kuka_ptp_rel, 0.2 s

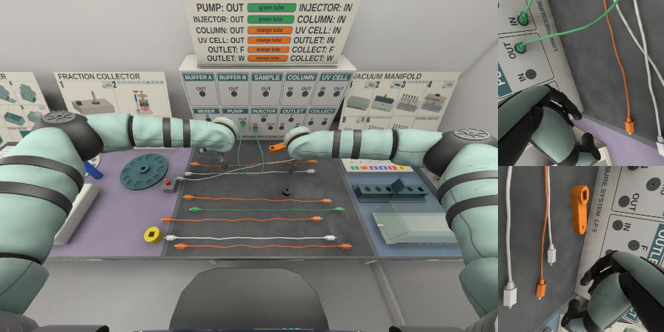R joints 79 49 -86 100 65 -104 73, 560 -233 924, 10 -74 -67, 94 30 -18, 13, tips 14 21 90, 14 58 92, 5 37 62. L joints 87 40 -88 95 79 -110 68, 552 165 945, 9 78 -62, -87 37 34, 13, tips 14 -21 91, 14 -57 91, 6 -36 62. Torso joints 267. Base. Head 0 46. Camera 126 0 1388, 62 0 -79, 0 -100 0

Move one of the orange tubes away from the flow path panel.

R: PTP_REL {A1 -1.12, A2 -0.34, A3 0.24, A4 -2.30, A5 0.31, A6 -0.83, A7 3.28}
L: PTP_REL {A1 -1.53, A2 -0.27, A3 -1.50, A4 -1.01, A5 -1.79, A6 -2.54, A7 9.32}
L: GRIP(13.0)
